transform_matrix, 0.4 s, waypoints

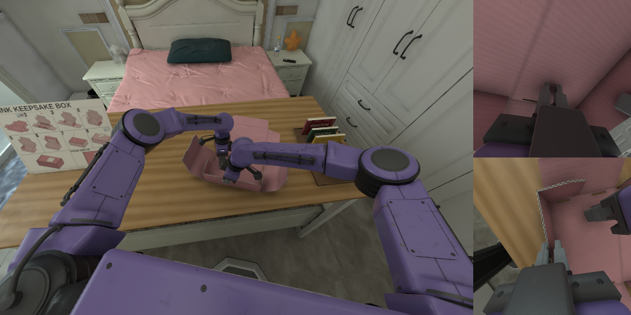R 452 115 69, 2 31 -95, 100 -5 0, 13. L 561 166 18, -25 1 -97, -93 -27 24, 12. Base. Head 10 53. Camera 120 13 678, 59 11 -80, 18 -98 0
right matrix: 0.050 0.999 0.016 0.452 0.950 -0.052 0.308 0.115 0.308 -0.001 -0.951 0.069; gripper: 0.013
left matrix: 0.261 -0.931 -0.255 0.561 -0.962 -0.274 0.014 0.166 -0.083 0.241 -0.967 0.018; gripper: 0.012
base: 0.000 0.000 0.000
head: 0.183 0.932

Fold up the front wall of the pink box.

right matrix: 0.050 0.999 0.015 0.454 0.950 -0.052 0.308 0.115 0.308 -0.001 -0.951 0.064; gripper: 0.000
left matrix: 0.257 -0.928 -0.271 0.557 -0.962 -0.272 0.020 0.166 -0.092 0.256 -0.962 0.010
head: 0.185 0.932
